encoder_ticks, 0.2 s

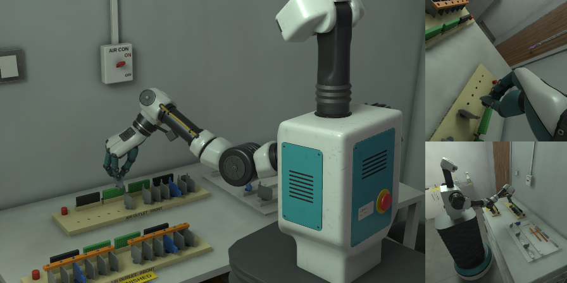R joints 64 -15 56 25 -87 -70, 684 10 130, 27 1 -96, 16 99 6, 0, tips 15 39 124, 23 52 125, 7 53 125, -10 43 55, -22 42 50. Torso joints 278. Base. Camera -598 944 822, 66 -67 -35, -70 -71 2
2773,1880,2689,2328,1054,1256,0,15,39,124,23,52,125,7,53,125,-10,43,55,-22,42,50,278,0,0,2048

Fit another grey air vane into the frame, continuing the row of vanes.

2736,1883,2691,2329,1102,1266,0,17,54,118,22,44,122,6,47,122,-10,43,55,-22,41,50,278,0,0,2048
